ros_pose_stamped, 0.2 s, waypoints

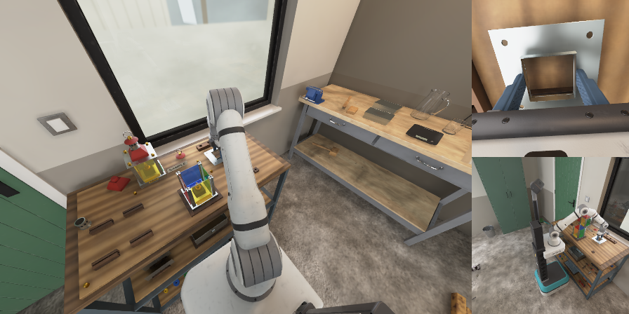R 639 -194 54, 0 0 -100, -100 -5 0, 69. Base. Camera -7 105 707, 60 -39 -70, -55 -83 0
pose: {position: {x: 0.6391, y: -0.1943, z: 0.0544}, orientation: {x: 0.726, y: -0.688, z: 0.001, w: 0.001}}
gripper: {position: 0.0692}
base: {forward: 0.0000, left: 0.0000, turn_left: 0.000}

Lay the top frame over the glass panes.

pose: {position: {x: 0.6330, y: -0.1877, z: 0.1379}, orientation: {x: 0.725, y: -0.689, z: 0.002, w: -0.001}}
gripper: {position: 0.0562}
base: {forward: -0.0002, left: -0.0001, turn_left: -0.001}
